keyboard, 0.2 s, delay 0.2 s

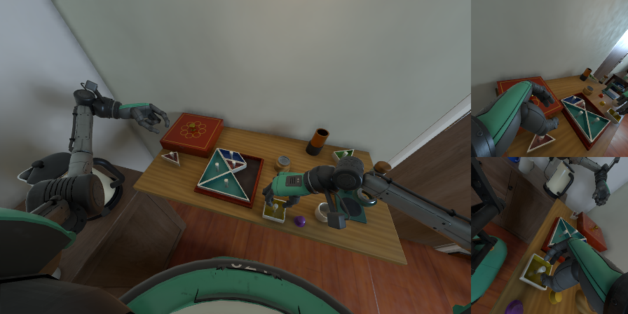R 131 470 202, 0 100 -1, -95 0 31, 26, tips 15 26 124, 24 67 125, 6 68 125, -10 41 66, -22 40 59. L -273 370 450, 70 57 -42, -52 0 -86, 30, tips 15 -24 124, 23 -69 125, 7 -69 126, -10 -41 66, -21 -39 59. Base. Head 8 48. Camera 543, 0 77 64, 100 1 0

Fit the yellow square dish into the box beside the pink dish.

R> f9 x9 thumb 0 3 0 index 0 -3 0 middle -1 -4 0 ring 0 -1 0
